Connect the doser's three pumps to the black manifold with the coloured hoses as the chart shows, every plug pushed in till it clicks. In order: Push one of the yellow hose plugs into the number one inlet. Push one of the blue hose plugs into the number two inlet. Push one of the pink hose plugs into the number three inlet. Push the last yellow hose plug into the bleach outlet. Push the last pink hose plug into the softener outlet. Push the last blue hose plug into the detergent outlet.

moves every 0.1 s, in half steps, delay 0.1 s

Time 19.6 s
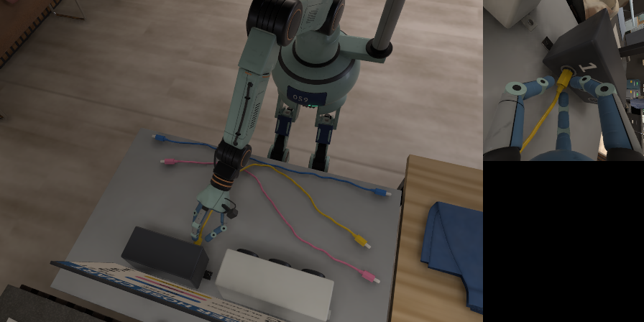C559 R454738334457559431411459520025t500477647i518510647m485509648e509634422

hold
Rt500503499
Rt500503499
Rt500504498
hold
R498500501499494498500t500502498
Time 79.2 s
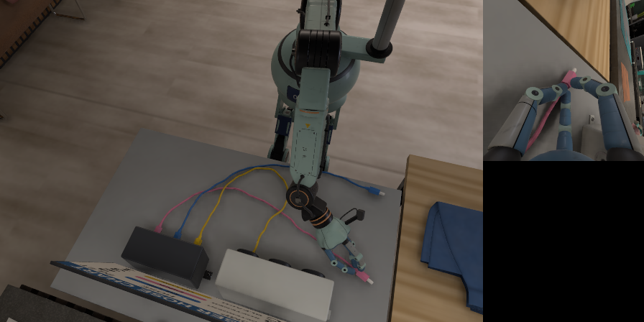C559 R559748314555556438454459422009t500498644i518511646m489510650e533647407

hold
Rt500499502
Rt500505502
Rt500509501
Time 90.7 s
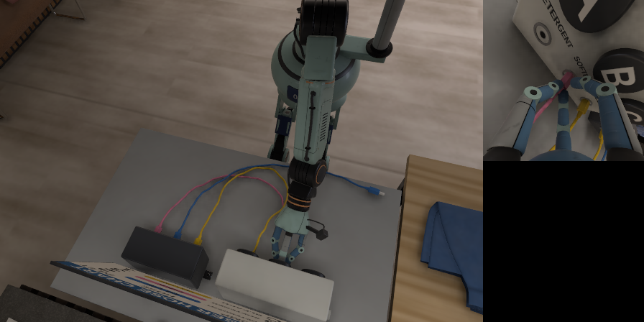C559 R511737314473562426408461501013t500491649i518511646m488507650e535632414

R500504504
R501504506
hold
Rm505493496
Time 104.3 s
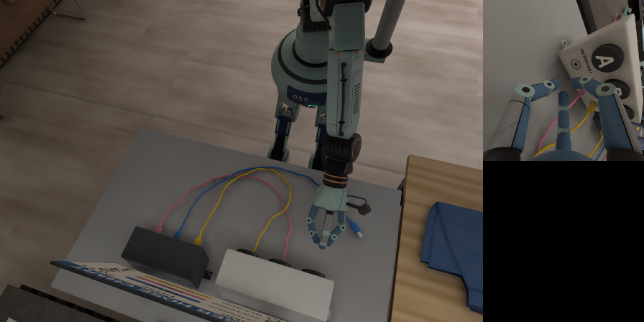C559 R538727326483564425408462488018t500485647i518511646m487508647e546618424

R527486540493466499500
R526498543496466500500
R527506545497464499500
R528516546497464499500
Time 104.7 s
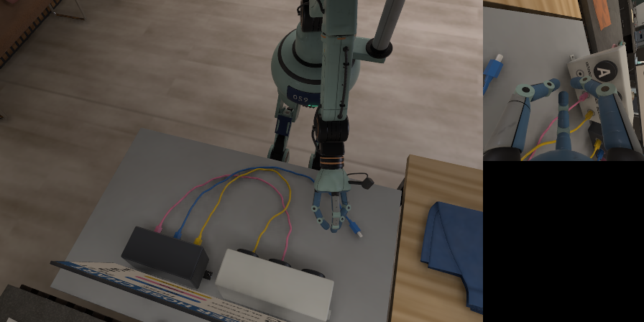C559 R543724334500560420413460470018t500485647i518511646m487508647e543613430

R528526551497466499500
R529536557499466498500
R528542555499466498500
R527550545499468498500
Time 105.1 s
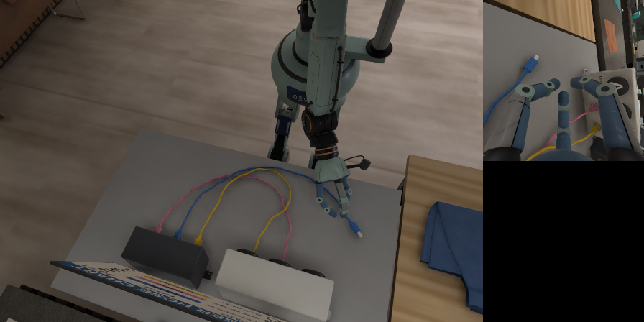C559 R551729346523559422425459448018t500485647i518511646m487508647e539614430

R526556534500474500500
R520552516500482500500
R514542501500490500500
R507524496
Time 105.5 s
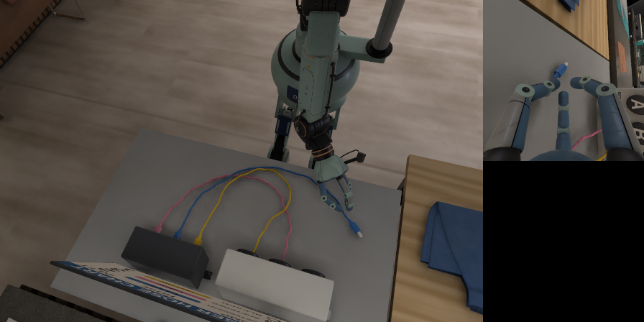C559 R557740354537558428436459435018t500485647i518511646m487508647e536621423

hold
hold
hold
hold
R506508485
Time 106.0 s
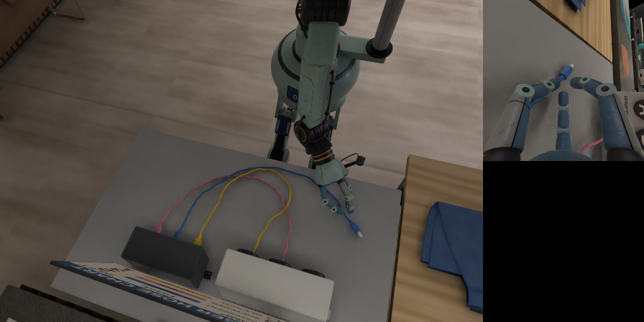C559 R558743353538558428438459433018t500485647i518511646m487508647e536623421

R512514473502502499500
R514518472
R512522477
R507520484
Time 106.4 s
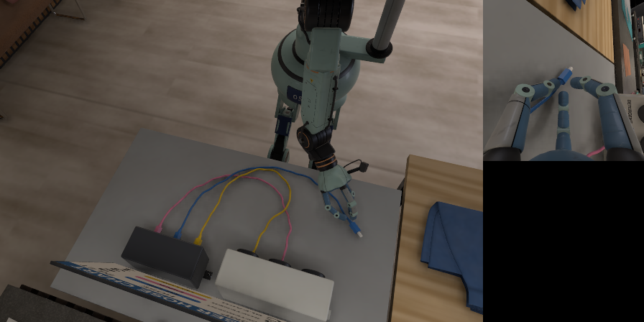C559 R560745349538559428437460434018t500485647i518511646m487508647e538626418

R505518493
hold
R500504500
Rt500498500
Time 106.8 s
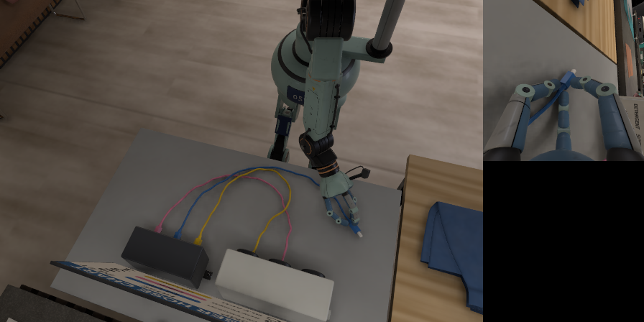C559 R561749346538559428437460434017t500486647i518511646m487508647e538630416

Rt500496500m498499499
Rt500495500
Rt500495501m497499500
Rt500495502
Rt500496503m497500502
Rt500497504m497501503
R500500500
R499500498
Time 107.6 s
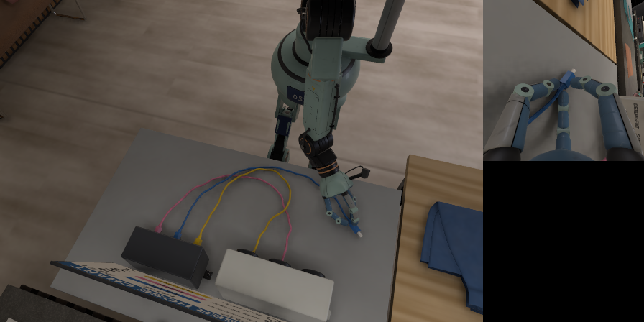C559 R561749346538558428437460434018t500485647i518511646m486508647e538630416

R499500498
hold
Rt500501497m502499498
Rt500502495m504499496
Rt500503494m503499497
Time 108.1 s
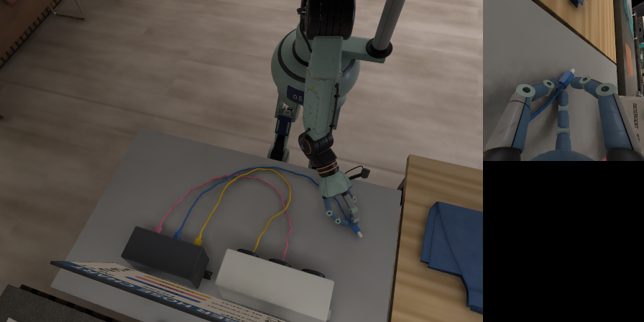C559 R561748346538559428437460434020t500483648i518511646m485508648e538629416

Rt500501499m500501500
R500502500t500499502
Rt500499503
R500500500t500499502m499500501
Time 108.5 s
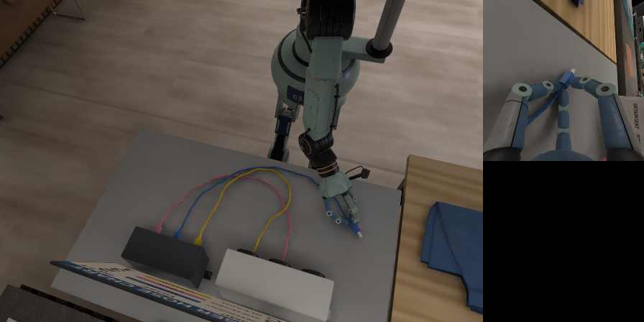C559 R561748346538559428437460434017t500486644i518511646m488507645e538629416

hold
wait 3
R500498500
hold
R500500500
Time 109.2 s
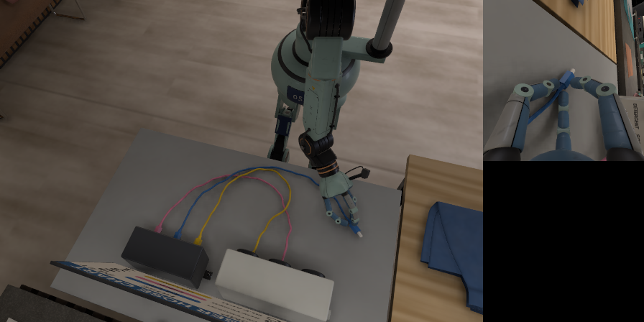C559 R561748346538559428437460434019t500484647i518511646m487508647e538629416

hold
Rt500508500m507496500
hold
Rt500506500
Rt500507498m507495497
Rt500509497m510492495
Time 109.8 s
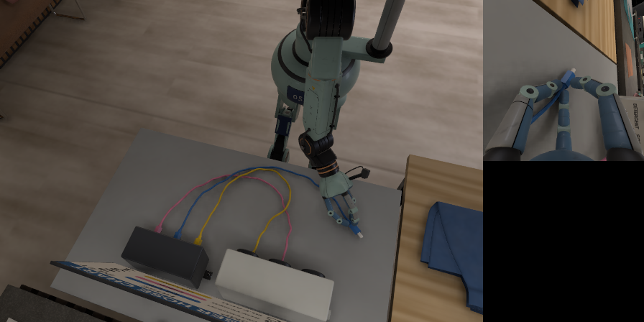C559 R561748346538559428437460434014t500489648i518511646m490507648e538629416

Rt500512495m513489493
Rt500513494m515486490
Rt500513493m516484488
Rt500514491m517481485
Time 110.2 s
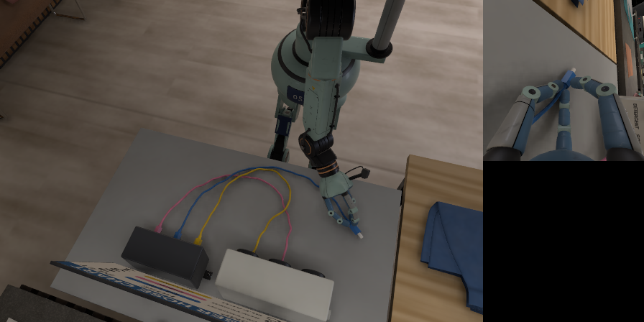C559 R561748346538559428437460434012t500491648i518511646m491508649e538629416

hold
hold
Rt500502499m502496498
Rt500503499m503494497
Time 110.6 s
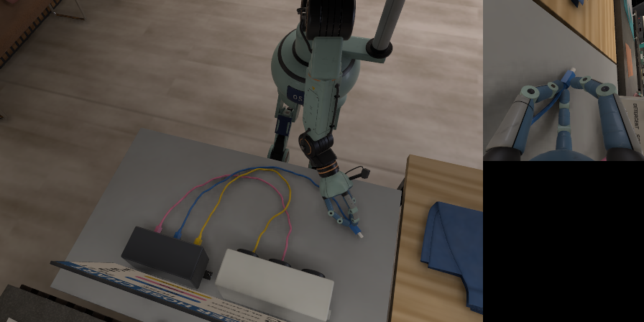C559 R561748346538559428437460434011t500491647i518511646m491507648e538629416

R500498500t500504498m505491495
R499482498500502500500t500507497m508488493
R498466497500504500500t500509496m510485491
R492452486498510501500t500511495m513483490
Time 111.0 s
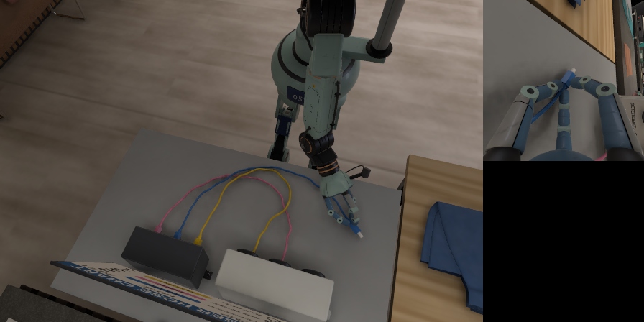C559 R561746346537559428436460434012t500490647i518511646m491507648e538628417

R484448475498516501500
R477458462500526500500
R473474455500532500500
R473484455498534501500
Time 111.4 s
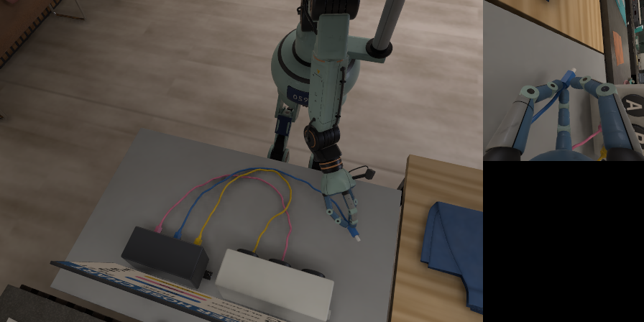C559 R557736340526558423427460445012t500490648i518511646m491506648e540621422

R472490458498536501500
R471494461498536501500
R471494464498536501500
R472496465498538501500
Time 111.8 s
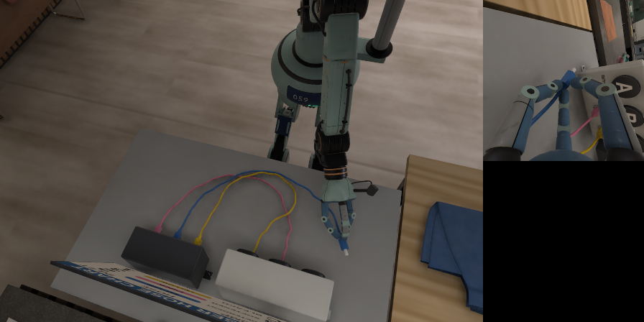C559 R551734331508558419416459463012t500490648i518511646m491506648e544622422

R470500466498538501500
R464502472500536500500
R459504475500536500500
R455512477499530503500
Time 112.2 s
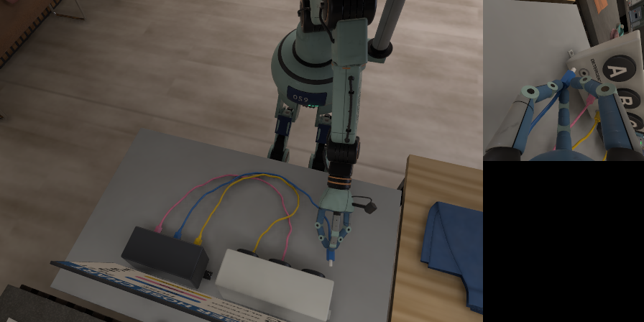C559 R542734324483557420409460490012t500490648i518511646m491506648e548624419

R456522474499524503500
R466522471498514501500
R480518472500506500500
R491510484
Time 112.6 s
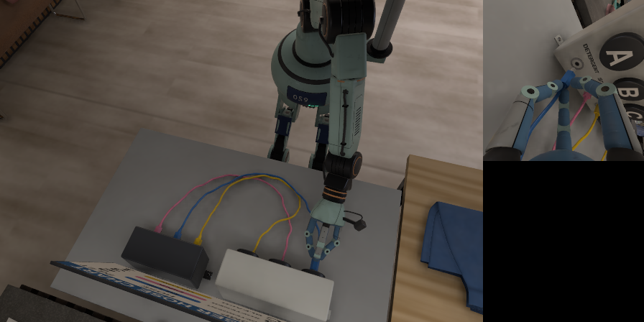C559 R534737319472557423409459503012t500490648i518511646m491506648e548630415

hold
hold
hold
hold
R498500492502502499500
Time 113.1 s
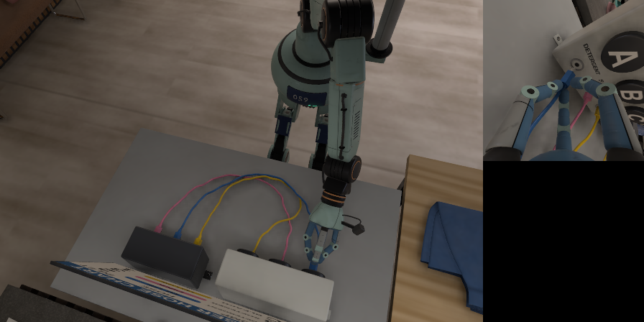C559 R533738317471557423409459504012t500490648i518511646m491506648e547632414

R494500485504502500500
R495500482
R496498484
R496498489
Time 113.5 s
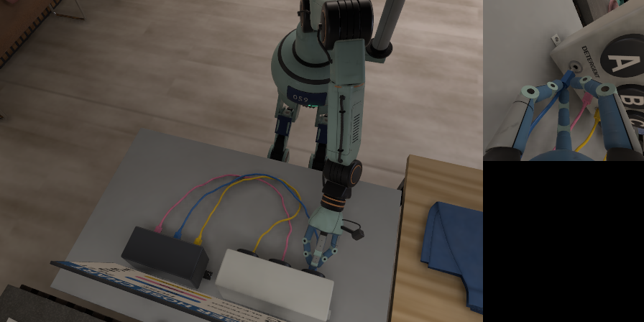C559 R532739314471558424409459504012t500490648i518511646m491506648e547633413

R497500490
Rt500504498m504496497
R499500498t500506497m505494496
Rt500508496m507492494
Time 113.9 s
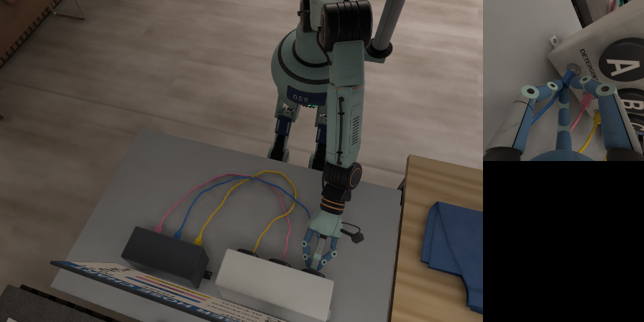C559 R531738312471558424409459504013t500490648i518511646m490507648e547634412

Rt500510495m510489493
Rt500511494m512486491
Rt500513494m514484490
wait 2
R498498492502502499500t500502499m503496498
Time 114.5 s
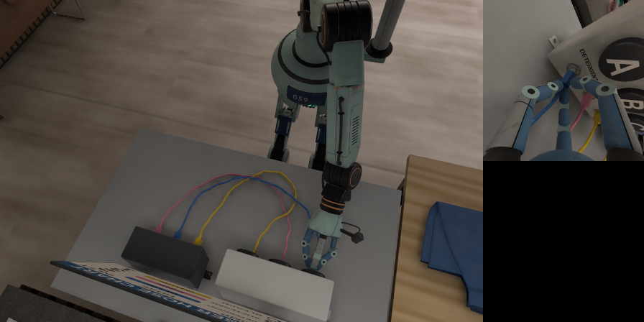C559 R531738312471558424409459504012t500491647i518511646m491507648e547634412

R496494484503506498500t500503498m504493497
R495494478t500504498m506491496
R494498473t500507497m510488494
R494500476t500509496m513488491
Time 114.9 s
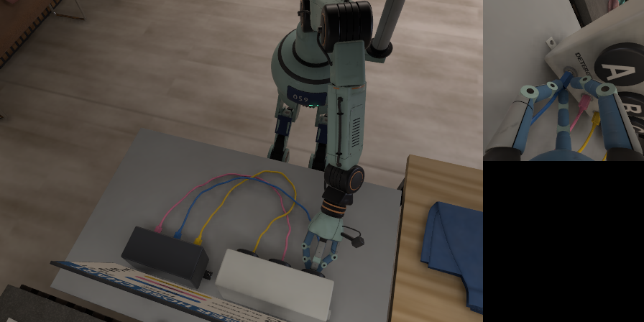C559 R531737310469560426408460505013t500489647i518511646m489506648e547635412

R495498478t500512495m517487489
R490502478
R488502479
R489502481t500504499m506499498
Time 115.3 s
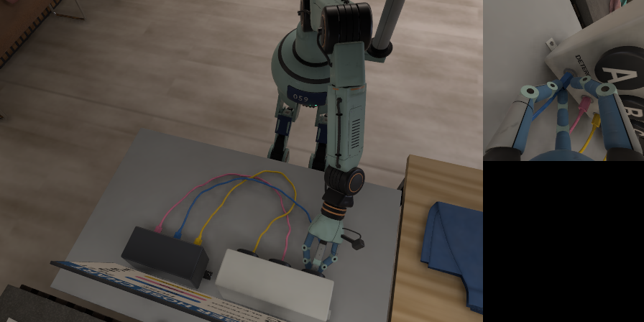C559 R531738309470561427408460505013t500489647i518511646m488505648e547636411

R491502484t500506498m510498496
R494502490t500508497m514497493
R496504497t500510496m518496491
R497504499t500512495m521494489
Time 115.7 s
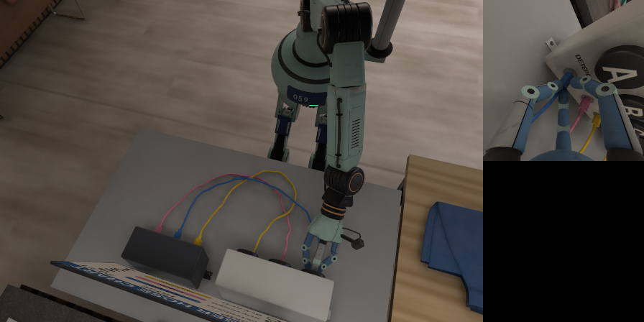C559 R531738309470561426408460505013t500491647i518511646m489507648e547635412

R500502500m522489486
hold
hold
hold
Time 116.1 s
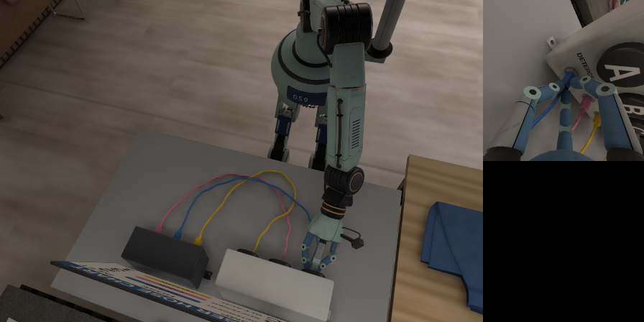C559 R531738309469560426408460506011t500493647i518511646m492510648e547635412

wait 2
Rt500488500m500499500
Rt500485498m500499500
Rt500487496m500501500
Rt500493499m500503500
Rt500503502m501504500
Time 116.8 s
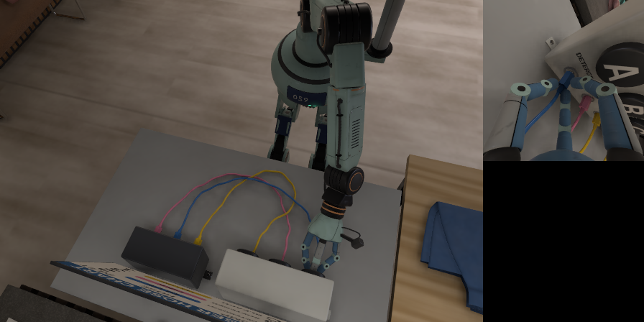C559 R531738309469560426408460506019t500480645i518511646m491509648e547635412

Rt500506503
Rm501502501
Rm501500500
Rt500502500m501497500
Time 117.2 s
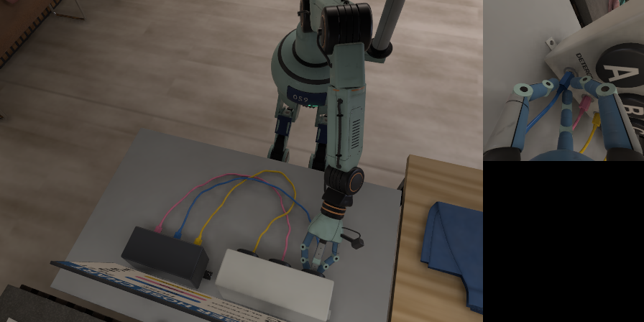C559 R531738309469560426409460506019t500483647i518511646m492513648e547635412

Rm500494500
R500500500m500493499
Rm499492499
hold
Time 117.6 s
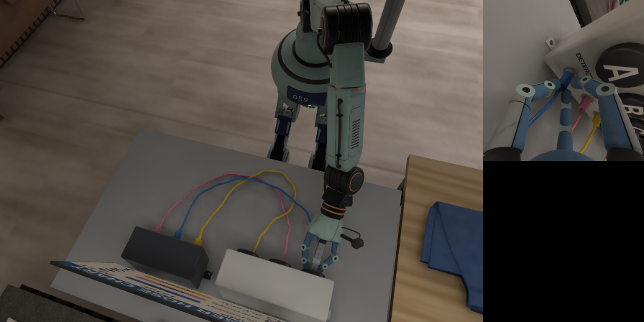C559 R531738309469560426409460506016t500486647i518511646m492510649e547635412

R500502500500496500500m499497498
R499504503498492501500m501501498
R500506504498490501500m501505499
R500506504498490501500m502508500
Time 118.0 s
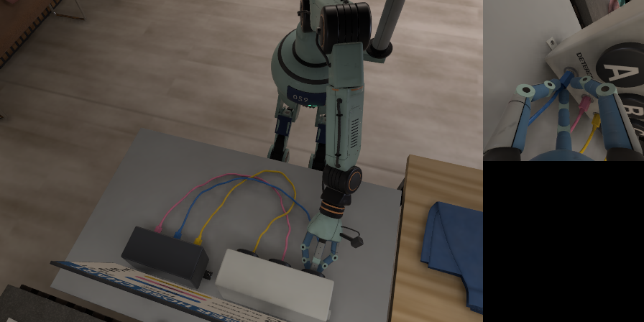C559 R531738310471559425409460503015t500486647i518511646m491507647e546635412

R499506503m501507501
R498506501t500499500m498500501
Rm496496500
Rm495495499
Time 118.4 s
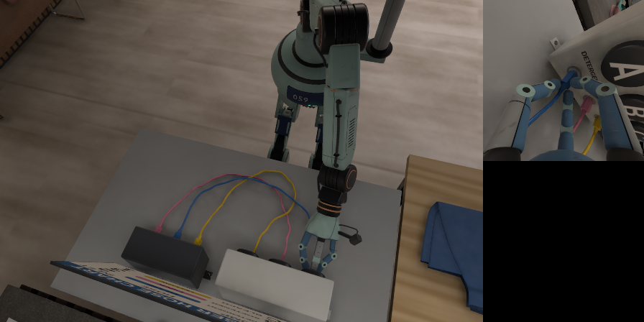C559 R531740310474559423409459500018t500486647i518511646m492514647e545635412

Rm496497499
Rm497498500
Rt500507500i494496500m505495500
hold
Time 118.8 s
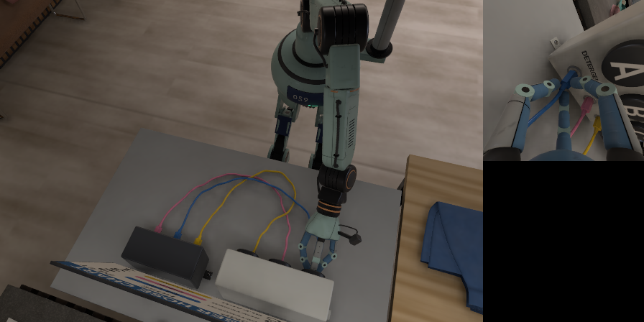C559 R531740310474559423409459500018t500485647i518511646m487508647e545635412

hold
Rt500506498i493495499m506496498
R499502498t500509497i490493498m509494497
Rt500512495i487491496m512493494
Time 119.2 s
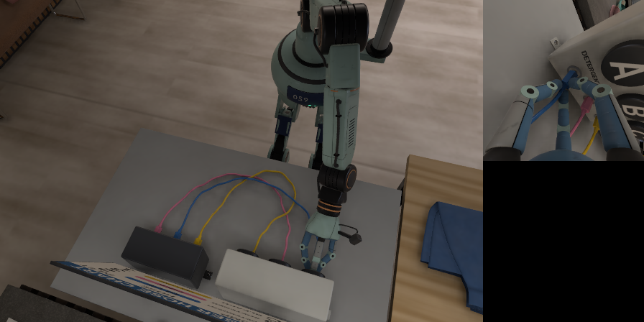C559 R531739310474558423409459500011t500489648i515509648m490506648e545635412

Rt500514493i485490493m515491492
Rt500516491i483488490m517490489
Rt500518489i483488489m518489488
hold
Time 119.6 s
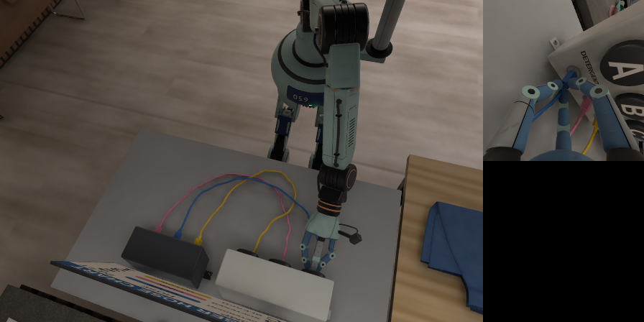C559 R531739310474558423409459500009t500490648i514509649m490506648e545635412

hold
hold
R498502497
R496498493
R495500487
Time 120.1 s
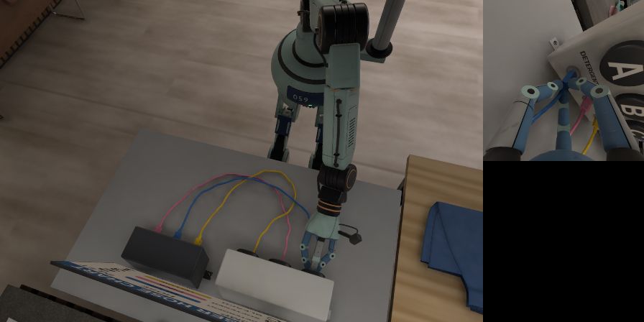C559 R530739310474558423409459500009t500490647i514509648m491506648e545635412

R493502479502500499500t500503499i497496497m504496497
R490502474t500504498i495495495m506494495
R490504474t500507498i495494495m510493494
R492502477t500511496i496494497m515493492
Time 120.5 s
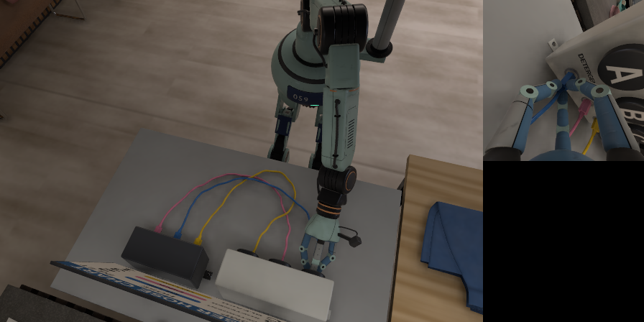C559 R530739309475559423409459499009t500488648i512507645m488504648e545636411

R494502481t500514494m519493490
R492502482t500517492i496494500m522493489
R490504483
R492504486t500504498i500500501m506498498
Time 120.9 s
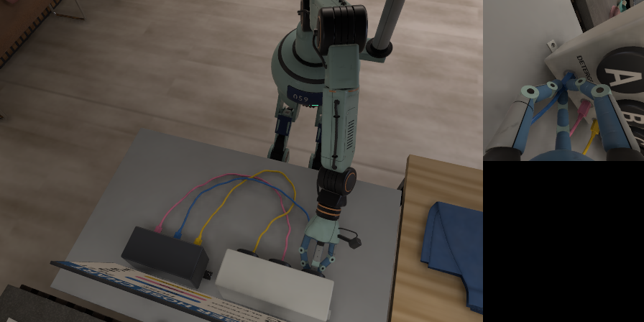C559 R530739308475559424409460499009t500489648i512507645m489505648e545636411

R493504488t500506497i499500501m510497497
R497504495t500509496m513496495
R499502503t500512494i497500500m517495492
R500502504t500515493i496500499m520493490
